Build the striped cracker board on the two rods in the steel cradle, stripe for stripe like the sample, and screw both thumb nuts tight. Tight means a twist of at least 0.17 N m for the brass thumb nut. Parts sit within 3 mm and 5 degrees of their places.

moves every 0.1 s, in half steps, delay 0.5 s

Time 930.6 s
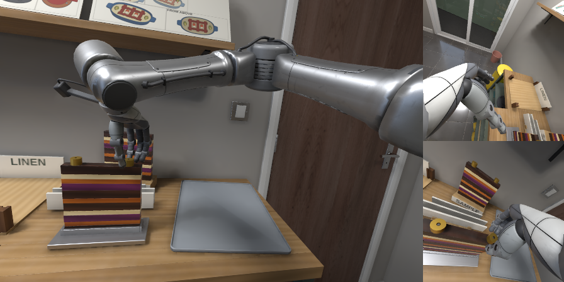C513 R454547370500600500515500599031t515527634i525574635m506575635r489574632e535483371 L410508289488559580586467538104t509510633i525388635m507387635r489387631e409478181

R545450524517500523500
R554458532523500528500t500499500
R554466532524500527500
R542474525518500522500
R528482517512500513500
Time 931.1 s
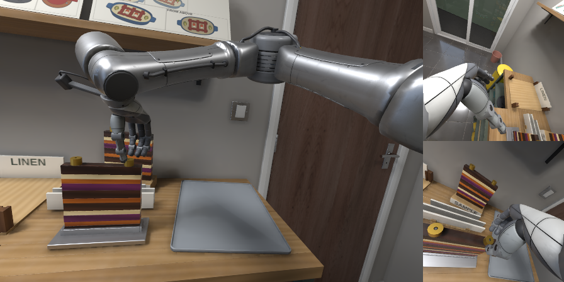C513 R455542371500600501516499599035t514525634i525577635m506577635r489577632e537477369 L410508289488559580586467538104t509510633i525388635m507387635r489387631e409478181

R516490509506500508500
R510494504
R506496503501500501500
R504496501501500501500
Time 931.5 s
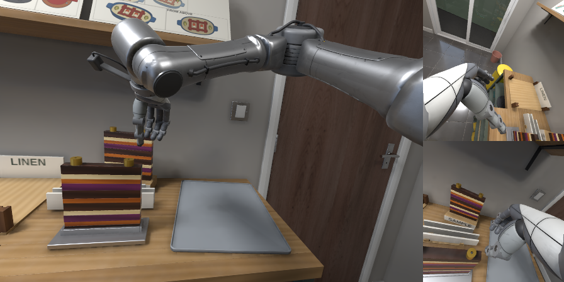C513 R464532377482597516517487598039t514523634i525578635m506578635r489579632e552473374 L411508289488559580587467537104t509510633i525388635m507387635r489387631e409478181

hold
R506498500
hold
R503498500
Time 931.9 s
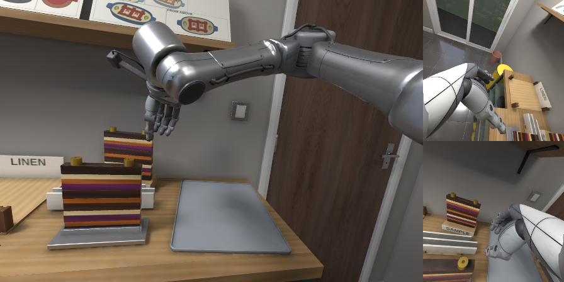C513 R467530380474594521518483597039t514523634i525578635m506578635r489579632e558473376 L410508289488559580586467538104t509510633i525388635m507387635r489387631e409478181

hold
hold
hold
hold
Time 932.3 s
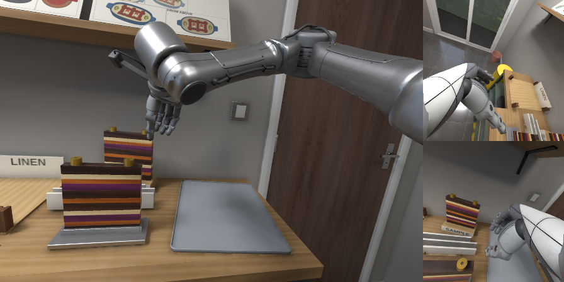C513 R468529380474594522518483597039t514523634i525578635m506578635r489579632e559473376 L410508289488559580586467538104t509510633i525388635m507387635r489387631e409478181

hold
hold
hold
hold
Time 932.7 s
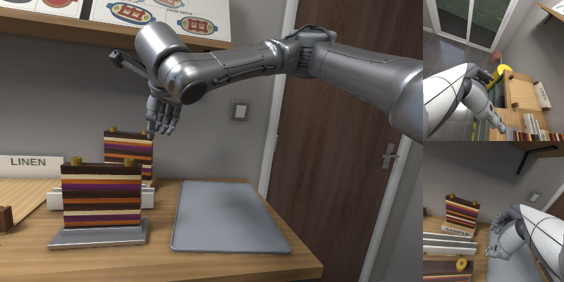C513 R468529380474594522518483597039t514523634i525578635m506578635r489579632e559473376 L410508289488559580586467538104t509510633i525388635m507387635r489387631e409478181

hold
hold
hold
hold
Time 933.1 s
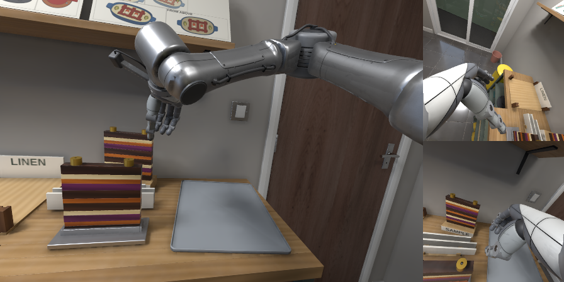C513 R468529380474594522518483597039t514523634i525578635m506578635r489579632e559473376 L410508289488559580586467538104t509510633i525388635m507387635r489387631e409478181

done
